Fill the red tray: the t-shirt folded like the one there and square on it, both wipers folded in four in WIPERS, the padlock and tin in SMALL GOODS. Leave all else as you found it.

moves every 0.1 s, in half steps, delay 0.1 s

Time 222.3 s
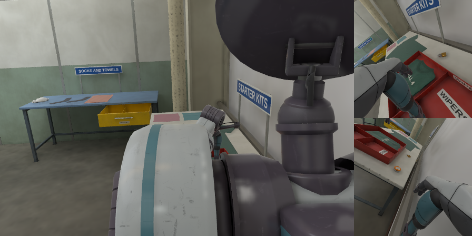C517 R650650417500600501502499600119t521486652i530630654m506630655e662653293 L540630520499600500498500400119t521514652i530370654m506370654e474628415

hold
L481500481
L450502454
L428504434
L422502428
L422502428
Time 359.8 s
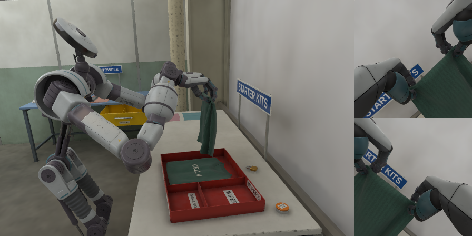C517 R541574571550586502584451522002t527549652i530573655m506571654e458608477 L538575618550587502414549515003t518456653i529433654m506432655e444610701

B507478510
B507480509
B507481509
B506482508
B505484508
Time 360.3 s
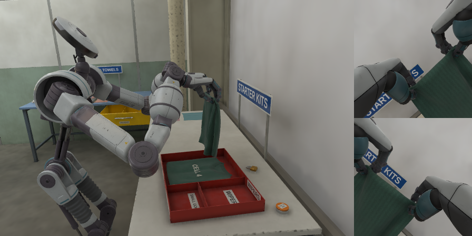C517 R545574567550586504583450525002t527549652i530573655m506571654e466608470 L541575614550587504414549512003t518456653i529433654m506432655e444610693

B504486507
B504487506
B504488505
B503490504
B503492504
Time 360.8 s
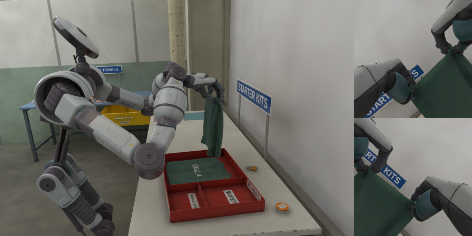C517 R548574564550586505582450527002t527549652i530573655m506571654e471608465 L543575611550587506413549509003t518456653i529433654m506432655e444610688

B502493503
B502495503
B501496502
hold
hold
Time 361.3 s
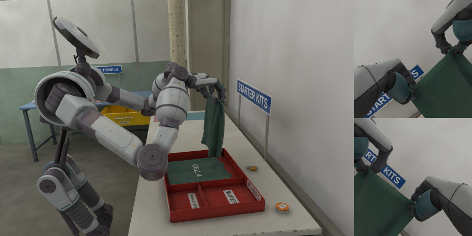C517 R550574563550586506582450528002t527549652i530573655m506570654e474608463 L544575610549587506413549508003t518456653i529433654m506432655e444610686

hold
hold
hold
hold
hold
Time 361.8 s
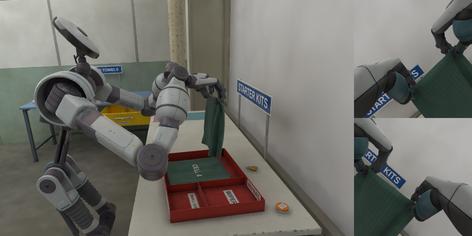C517 R550574563550586506582450528002t527549652i530573655m506570654e474608463 L544575610549587506413549508003t518456653i529433654m506432655e444610686

hold
hold
hold
hold
hold
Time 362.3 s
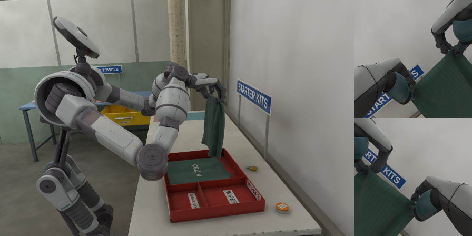C517 R550574563550586506582450528002t527549652i530573655m506570654e474608463 L544575610549587506413549508003t518456653i529433654m506432655e444610686

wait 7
R506500499 L506500499
R512500498 L514500498500498500500
R523500495 L523500495
R531500492 L529500494
R539500491 L537500493
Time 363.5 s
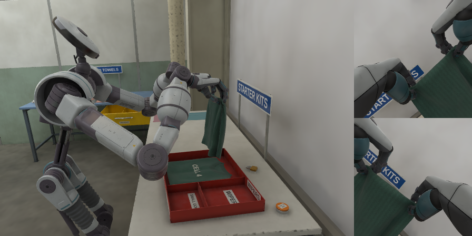C517 R554574562550586506582451528002t527549652i530573655m506570654e474608463 L548575609549587506413549508003t518456653i529433654m506432655e446610684

R543500493500498500500 L543500493
R547500494 L545500494
R547500494 L545500495
R547502494 L545502495500498498500
R547502496 L547502496
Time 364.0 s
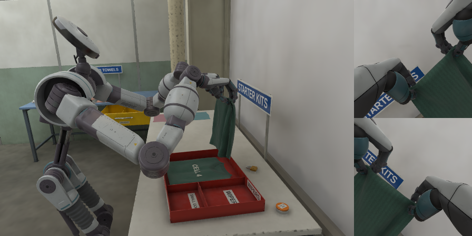C517 R565574561549587506582451529002t527549652i530573655m506570654e476606464 L559576608549587507413548508003t518456653i529433654m506432655e451609679

R547504496 L547502496e516490486
R547502496500498500500 L547500498
R547504498e507488505 L545502497
R547504498e509490507 L547504498
R544506499e509494509 L546506500
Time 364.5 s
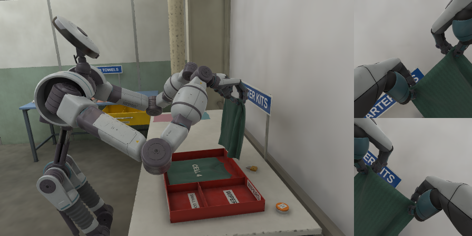C517 R578575560549587506582452530002t527549652i530573655m506570654e478604467 L572576607549587507413549507003t518456653i529433654m506432655e456606674

R544510499e506496513 L546510502
R544512501e506498513 L544514503
R542518505e504500515 L542516505
R535530506 L535528506
R530532506 L530530506
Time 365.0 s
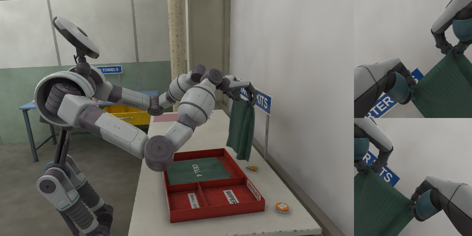C517 R590579560549587506582452530002t527549652i530573655m506570654e480603470 L583580607549587507413549507003t518456653i529433654m506432655e459605670

R516540502 L516540504
R502544500 L502544502
R490544499 L490544499
R480540498 L480540498
R468526494 L468526496
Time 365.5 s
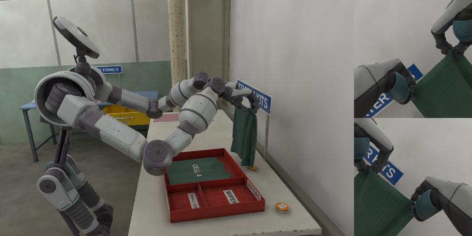C517 R592590561549587506582451530002t527549652i530573655m506570654e478608471 L585591608549587507413549507003t518456653i529433654m506432655e457610669

R459512493 L458512495e480516518
R452502494 L452504494e481512520
R452502494e483508474 L452504494e482512518
R453502492 L452500494
R455502492 L454502494
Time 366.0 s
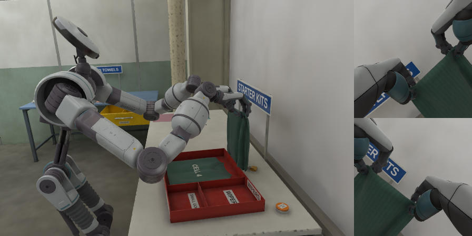C517 R582592560550587507582451530002t527549652i530573655m506570654e473613466 L575594606550586507413550507003t518456653i529433654m506432655e451615673

R454506494 L454506494
R455504492 L454506494
R454508494 L452508494
R454510494 L454512494
R457514493 L456514495
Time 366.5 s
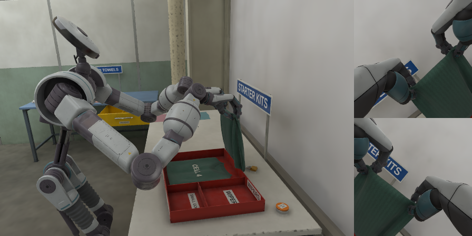C517 R568594558550587507582451530002t527549652i530573655m506570654e468616460 L562596604550586507413550507003t518456653i529433654m506432655e446619677

R457518493e479510475 L456518495e478514513
R458520495e477510477 L458520495e476512515
R458522495e476512479 L458522495e476514511
R459522493 L458522495e477518509
R458524495 L458526495e475520509
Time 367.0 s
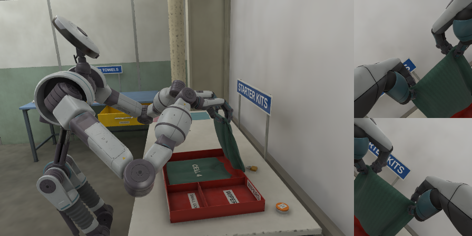C517 R557599556550587507582451530002t527549652i530573655m506570654e462619455 L550600603550586507413550507003t518456653i529433654m506432655e439623680

R460522495 L460524495e475518509
R463524493 L460524495e475516509
R463528493 L463528493e473518509
R464528496 L464528496e473516509
R468526496 L468526496
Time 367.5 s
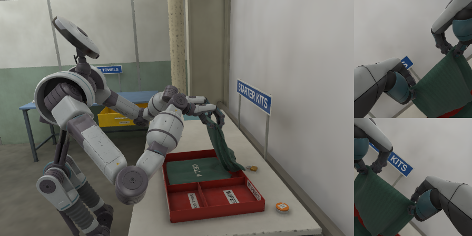C517 R547606555549587507582451530002t527549652i530573655m506570654e455624450 L541607602550586507413549507003t518456653i529433654m506432655e432628682

R472524497 L474524497
R480518496 L482516498
R488512497 L486512498
R494508499 L492508499
hold
